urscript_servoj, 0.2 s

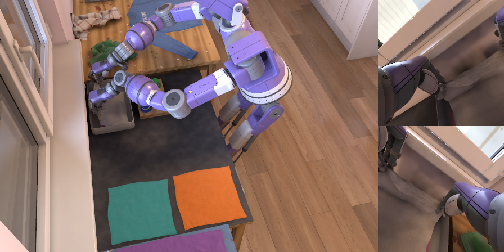R joints 77 42 -68 86 23 -50 58, 651 -202 82, 24 0 -97, 97 -2 24, 0, tips 11 53 121, 20 43 123, 3 65 124, -13 52 122. L joints 89 9 -80 66 18 -60 70, 674 -26 97, 24 0 -97, -97 1 -24, 0, tips 16 -36 125, 21 -49 125, 4 -44 124, -12 -47 122. Torso joints 454. Base. Camera 519 1186 1392, -14 -61 -78, -97 23 -1
servoj([1.3462, 0.7259, -1.1798, 1.4977, 0.3942, -0.8743, 1.0166]) # right
rq_move(255) # right
set_thumb([0.011, 0.053, 0.121]) # right
set_index([0.020, 0.043, 0.123]) # right
set_middle([0.003, 0.065, 0.124]) # right
set_ring([-0.013, 0.052, 0.122]) # right
servoj([1.5453, 0.1548, -1.3919, 1.1494, 0.3198, -1.0555, 1.2178]) # left
rq_move(255) # left
set_thumb([0.016, -0.036, 0.125]) # left
set_index([0.021, -0.049, 0.125]) # left
set_middle([0.004, -0.044, 0.124]) # left
set_ring([-0.012, -0.047, 0.122]) # left
set_torso([0.454])
set_base([0.000, 0.000, 0.0000])

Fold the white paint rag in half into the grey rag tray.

servoj([1.3363, 0.7160, -1.1789, 1.4771, 0.3770, -0.8567, 1.0212]) # right
set_thumb([0.021, 0.086, 0.098]) # right
set_index([0.018, 0.024, 0.112]) # right
set_middle([0.004, 0.053, 0.120]) # right
set_ring([-0.012, 0.052, 0.122]) # right
servoj([1.5347, 0.1465, -1.3935, 1.1271, 0.3078, -1.0375, 1.2230]) # left
set_thumb([0.022, -0.081, 0.099]) # left
set_index([0.018, -0.023, 0.111]) # left
set_middle([0.006, -0.034, 0.117]) # left
